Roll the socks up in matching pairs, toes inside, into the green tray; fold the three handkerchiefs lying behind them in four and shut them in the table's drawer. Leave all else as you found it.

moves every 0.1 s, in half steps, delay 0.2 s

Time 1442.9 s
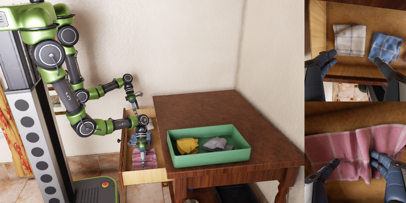C526 R473726519500600502498498600075t500453646i512545647m488546647e406642489 L460696616521598501507500400089t500554646i512447647m488448647e374644587

R499500496502500500500
hold
hold
hold
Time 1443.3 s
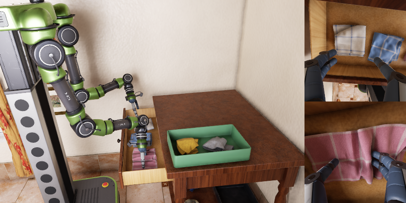C526 R473726518500600502498498600080t500451646i512548647m488548647e406642488 L460696616521598501507500400089t500554646i512447647m488448647e374644587

R500492502498500498500t500502500i500499500m500499500
R499488506t500510500i500493500m500493500
R499488508t500504500i500496500m500496500
R499492508498500500500t500504500i500497500m500496500
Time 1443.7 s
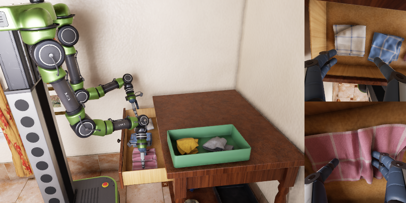C526 R473725518500600502498498600079t500452646i512547647m488547647e406642488 L460696616521598501507500400089t500554646i512447647m488448647e374644587

R499496508t500514498i500488499m500488499
R499498508t500504500i500496500m500495500
R499500508t500503500
R499500508t500500501i500499500m500499500
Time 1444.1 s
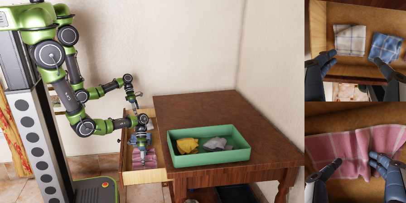C526 R473724520500600501498499600058t500463645i512539647m488538647e406642489 L460696616521598501507500400089t500554646i512447647m488448647e374644587

R499500506t500500499
R499498506t500503500i500496500m500496500
R499498506t500504499
R499498508t500511498i500493499m500492499
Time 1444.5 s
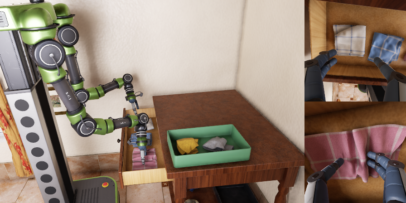C526 R473724521500600501498499600056t500464645i512537647m488537647e407642489 L460696616521598501507500400089t500554646i512447647m488448647e374644587

R497500508t500502500i500498500m500498500
R497500508t500510498i500491498m500491498
R499500506t500499501i500497500m500498500
R499500506t500505499i500495499m500495499
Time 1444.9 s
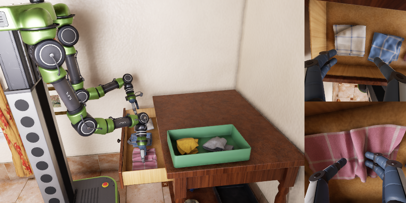C526 R473724522500600501498499600044t500470645i512532646m488531646e407642490 L460696616521598501507500400089t500554646i512447647m488448647e374644587

R499502504502500500500t500496501i500500501m500501501
R500506502504500499500t500497501
R500510500i500501501
R498512498504500499500
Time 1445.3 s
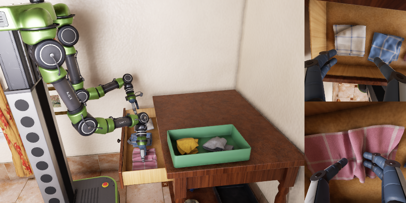C526 R473725523500600501498499600039t500472645i512528646m488528646e408642491 L460696616521598501507500400089t500554646i512447647m488448647e374644587

hold
R498504498502500500500
hold
hold
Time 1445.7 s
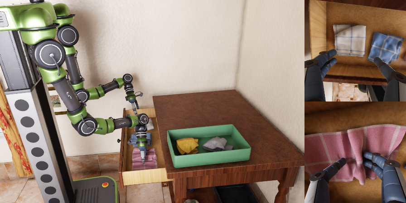C526 R473726523501600503498497600042t500470645i512529647m488529647e407642490 L460696616521598501507500400089t500554646i512447647m488448647e374644587

hold
R498500500
hold
R498502500
hold
R500502500
R500502500
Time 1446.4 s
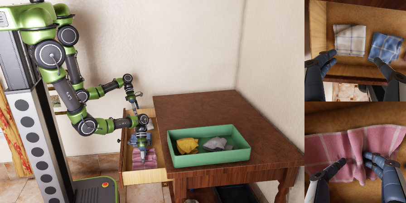C526 R473727523500600503498497600042t500470645i512529647m488529647e407642490 L460696616521598501507500400089t500554646i512447647m488448647e374644587

hold
R498502498
R498502498
R498502498
R498502500
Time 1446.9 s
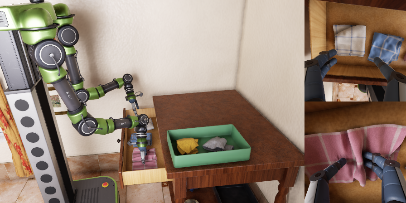C526 R473727523500600503498497600042t500470645i512529647m488529647e408642490 L460696616521598501507500400089t500554646i512447647m488448647e374644587

R498504500
hold
R498498500
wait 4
R500500498
hold
hold
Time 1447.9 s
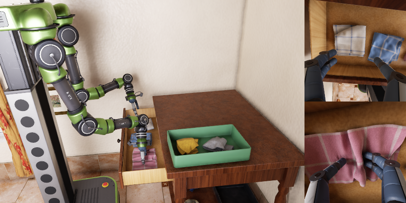C526 R473727523500600503498497600042t500470645i512529647m488529647e408642490 L460696616521598501507500400089t500554646i512447647m488448647e374644587

hold
R500502500
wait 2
Rt500503499i500497499m500497499
R498502502t500510497i500492498m500492498
R499502504502500500500t500520494i500484496m500485496
R497500506t500528489i500478493m500478493
R499498506t500525489i500479493m500479493
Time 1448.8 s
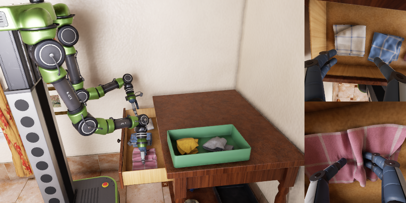C526 R473728523500600503498497600037t500473644i512526646m488526646e408642491 L460696616521598501507500400089t500554646i512447647m488448647e374644587

R497498506t500514495i500487496m500487496
R499498506502500500500t500502502i500495500m500496501
R499500506t500497504i500499502m500500502
R499500506t500496504i500500502m500501502
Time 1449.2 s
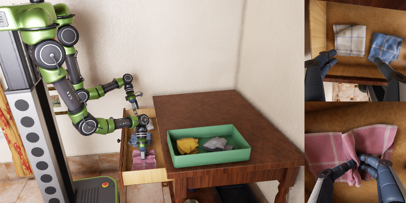C526 R473728524500600504498496600000t500495637i512509641m488508641e408642491 L460696616521598501507500400089t500554646i512447647m488448647e374644587

R499500506t500492504i500504502m500505502
Rt500490505i500507503m500507503
R497500504502500500500t500490505i500507503m500507503
Rt500490504i500505502
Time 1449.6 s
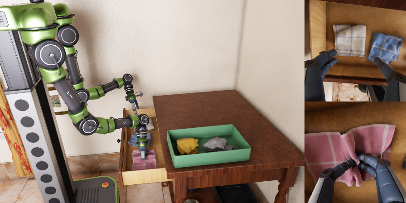C526 R473728525500600504498496600001t500492641i512510644m488510644e409641491 L460696616521598501507500400089t500554646i512447647m488448647e374644587

R498502502t500491504
Rt500491503
Rt500491503
Rt500491503
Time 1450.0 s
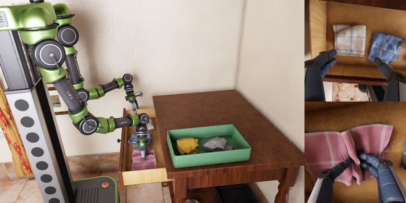C526 R473727526500600505498495600014t500486644i512516647m488516647e409641492 L460696616521598501507500400089t500554646i512447647m488448647e374644587

hold
R497506495t500492502
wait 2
Rt500493502
Rt500500501i500499500m500499500
Rt500512496i500490497m500490497
Rt500522490i500482493m500482493
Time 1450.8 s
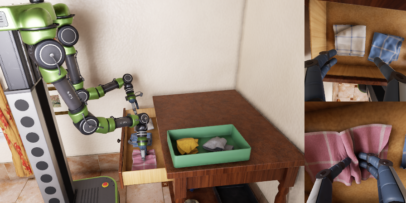C526 R474727527500600505498495600018t500481645i512516647m488517647e409641492 L460696616521598501507500400089t500554646i512447647m488448647e374644587

R496504497t500526486i500478490m500479490
Rt500516492i500486494m500487494
Rt500510496i500490496m500492497
Rt500516491i500485493m500486494
